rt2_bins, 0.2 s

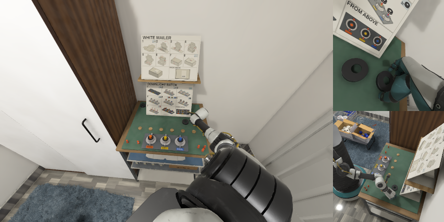R 361 -703 28, 0 0 -100, 53 -85 0, 44, tips 15 6 124, 15 88 125, 7 44 74, -10 40 66, -21 39 59. Base. Head -43 42. Camera 52 -64 754, 54 -50 -67, -68 -73 0

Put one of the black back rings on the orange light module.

0 128 128 128 128 128 128 140 128 129 128 128 126 128 128 128 128 128 128 128 128 128 128 128 128 128 128 128
